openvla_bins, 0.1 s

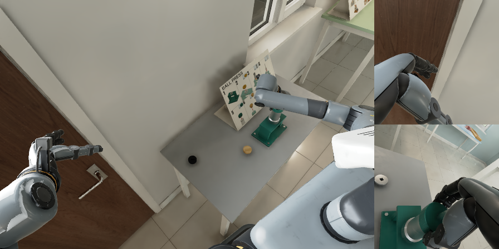R 452 -89 1076, 10 58 81, 99 -16 -1, 51, tips 16 12 124, 27 80 125, 6 80 125, -13 42 57. L -263 45 517, 36 -20 91, 93 20 -32, 96, tips 17 13 122, 29 -106 123, 6 -107 125, -18 -107 121. Camera 1102, -10 -57 -82

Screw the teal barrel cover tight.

128 128 128 128 128 128 139 128 127 128 128 128 128 128 128 128 128 128 128 128 128 128 128 128 128 255 128 128 128 128 128 128 128 128 128 128 128 128
